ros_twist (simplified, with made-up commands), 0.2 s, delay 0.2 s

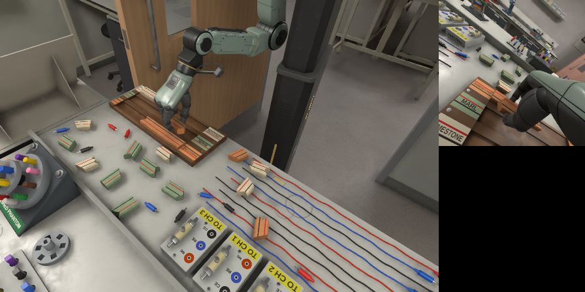R 170 342 69, -1 0 -100, 24 97 0, 16, tips 19 33 149, 20 81 150, 8 55 76, -13 52 67. Base. Camera -246 852 637, 31 -62 -72, -88 -48 3

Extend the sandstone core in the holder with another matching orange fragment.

twist: {linear: {x: 0.219, y: -0.005, z: -0.004}, angular: {x: 0.00, y: 0.00, z: 0.03}}
gripper: {position: 0.001}
thumb: {thumb_x: 0.000, thumb_y: 0.000, thumb_z: 0.000}
index: {index_x: 0.000, index_y: 0.000, index_z: 0.000}
middle: {middle_x: 0.000, middle_y: 0.000, middle_z: 0.000}
ring: {ring_x: 0.000, ring_y: 0.000, ring_z: 0.000}
cmd_vel: {linear: {x: 0.000, y: 0.000}, angular: {z: 0.00}}
